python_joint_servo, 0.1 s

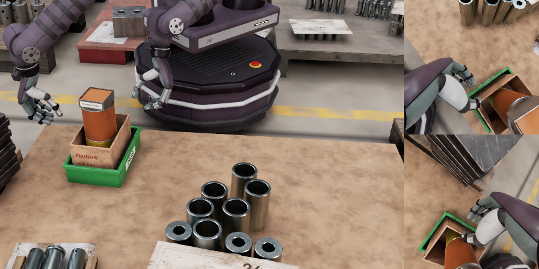R joints 51 48 -46 73 34 57 42, 160 -750 208, 43 44 -79, -63 -48 -61, 34, tips 15 18 140, 21 67 140, 4 67 140, -13 67 135, -27 69 121. L joints -47 89 36 62 110 -52 -38, 253 -492 212, -31 -59 -75, -72 -37 58, 34, tips 15 -18 139, 21 -67 140, 4 -67 141, -13 -67 136, -28 -70 121. Torso joints 44. Camera 1351 -1186 969, -62 54 -57, 65 76 1
right.servo_j([0.898, 0.830, -0.806, 1.270, 0.590, 0.988, 0.736])
right.gripper.move(0.034)
right.move_thumb(0.015, 0.018, 0.140)
right.move_index(0.021, 0.067, 0.140)
right.move_middle(0.004, 0.067, 0.140)
right.move_ring(-0.013, 0.067, 0.135)
right.move_little(-0.027, 0.069, 0.121)
left.servo_j([-0.817, 1.554, 0.635, 1.088, 1.919, -0.912, -0.662])
left.gripper.move(0.034)
left.move_thumb(0.015, -0.018, 0.139)
left.move_index(0.021, -0.067, 0.140)
left.move_middle(0.004, -0.067, 0.141)
left.move_ring(-0.013, -0.067, 0.136)
left.move_little(-0.028, -0.070, 0.121)
torso.move(0.044)

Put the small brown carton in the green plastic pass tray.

right.servo_j([0.913, 0.830, -0.803, 1.255, 0.588, 0.999, 0.732])
right.move_thumb(0.015, 0.017, 0.140)
right.move_index(0.021, 0.066, 0.140)
right.move_middle(0.004, 0.066, 0.140)
right.move_little(-0.027, 0.070, 0.121)
left.servo_j([-0.804, 1.542, 0.636, 1.102, 1.919, -0.912, -0.667])
left.move_ring(-0.012, -0.068, 0.136)
